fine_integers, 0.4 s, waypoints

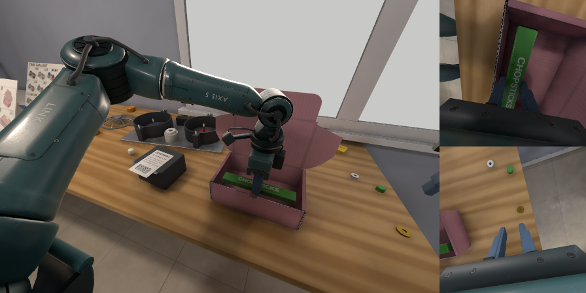R 452 -283 964, 21 -1 -98, -6 -100 0, 26. L 431 45 878, -1 0 -100, 100 -5 -1, 29. Base. Head 21 33. Camera 112 31 1197, 78 30 -55, 35 -94 0
45188,-28265,96424,31175,-861,3282,2598,43120,4499,87839,-22690,-21591,64,2888,0,0,0,3611,5806

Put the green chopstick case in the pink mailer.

45192,-28261,96420,31174,-860,3280,2598,43133,4488,83315,-22706,-21609,60,0,-1,0,0,3592,5802
